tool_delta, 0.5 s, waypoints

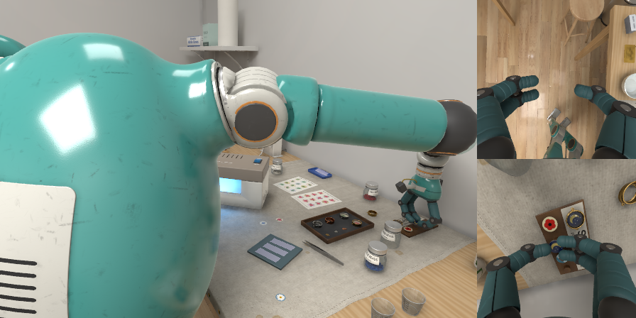R 503 443 730, 0 100 0, -20 0 98, 9, tips 0 -16 129, 12 9 130, -12 10 130. L -573 243 941, -18 91 38, 88 -2 47, 50, tips 0 34 131, 12 -32 132, -12 -33 132. Base. Camera 1226, 0 33 94, 100 -1 0

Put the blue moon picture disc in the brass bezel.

R525540474500500505491t500503499i500499499m500498499 L500500500500500500501t500500500i500500500m500500500 B500500500
